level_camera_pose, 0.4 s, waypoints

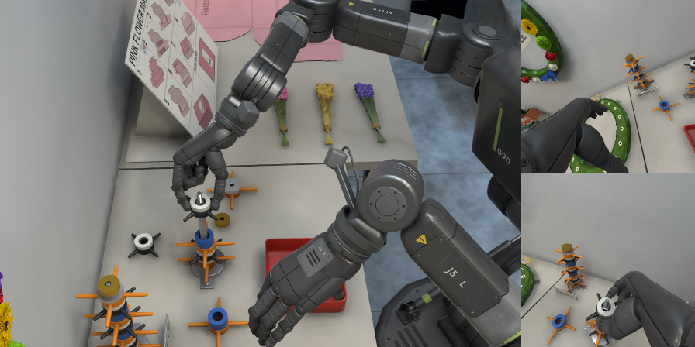R -112 799 708, 1 87 -50, -100 0 -3, 19, tips 15 22 124, 16 67 125, 7 45 63, -10 42 56, -22 42 51. L 42 734 463, 0 100 0, 93 0 37, 96, tips 15 12 123, 21 -106 124, 4 -106 125, -13 -107 122, -28 -104 102. Camera 973, -1 72 70, 100 1 0
R472700427501587450400500497019t500500500i500500500m500500500r500500500l500500500 L510684366500600500593500537096t500500500i500500500m500500500r500500500l500500500

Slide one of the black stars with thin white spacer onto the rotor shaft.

R472715427501587450400500497004t501512498i501490498
